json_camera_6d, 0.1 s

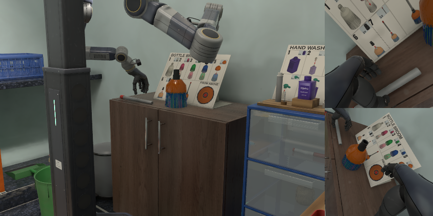R 186 -207 1451, 0 98 21, -3 -21 98, 96, tips 15 -22 118, 21 115 118, 4 116 120, -12 116 116, -28 110 98. L -121 -92 1789, 0 98 21, -70 15 -69, 52, tips 15 -14 124, 21 -81 125, 4 -81 125, -13 -81 122, -28 -82 109. Base. Camera 344, 0 -98 -21
{"right": {"position": [0.186, -0.207, 1.451], "rotation": [-1.000, 0.010, -0.030, -0.031, -0.207, 0.978], "gripper": 0.096, "thumb": [0.015, -0.022, 0.118], "index": [0.021, 0.115, 0.118], "middle": [0.004, 0.116, 0.120], "ring": [-0.012, 0.116, 0.116], "little": [-0.028, 0.110, 0.098]}, "left": {"position": [-0.121, -0.092, 1.789], "rotation": [0.710, 0.150, -0.688, -0.704, 0.150, -0.694], "gripper": 0.052, "thumb": [0.015, -0.014, 0.124], "index": [0.021, -0.081, 0.125], "middle": [0.004, -0.081, 0.125], "ring": [-0.013, -0.081, 0.122], "little": [-0.028, -0.082, 0.109]}, "base": [0.000, 0.000, 0.000]}

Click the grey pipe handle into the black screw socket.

{"right": {"position": [0.186, -0.207, 1.451], "rotation": [-1.000, 0.009, -0.030, -0.031, -0.207, 0.978], "gripper": 0.096, "thumb": [0.015, -0.022, 0.118], "index": [0.021, 0.115, 0.118], "middle": [0.004, 0.116, 0.120], "ring": [-0.012, 0.116, 0.116], "little": [-0.028, 0.113, 0.096]}, "left": {"position": [-0.121, -0.086, 1.790], "rotation": [0.713, 0.147, -0.686, -0.701, 0.147, -0.698], "gripper": 0.052, "thumb": [0.015, -0.015, 0.124], "index": [0.021, -0.080, 0.125], "middle": [0.004, -0.080, 0.125], "ring": [-0.013, -0.080, 0.122], "little": [-0.028, -0.081, 0.109]}, "base": [0.000, 0.000, 0.000]}
